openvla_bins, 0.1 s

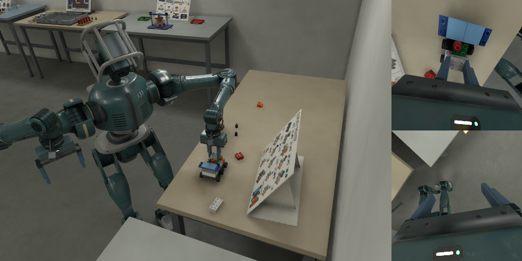R -445 141 1057, 7 81 58, -81 38 -44, 110. L 85 113 1406, 7 82 57, -91 -17 37, 30. Base. Camera 996, -7 -81 -58

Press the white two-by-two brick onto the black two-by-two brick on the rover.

128 128 128 128 128 128 255 128 128 128 128 128 128 98 128 128 128
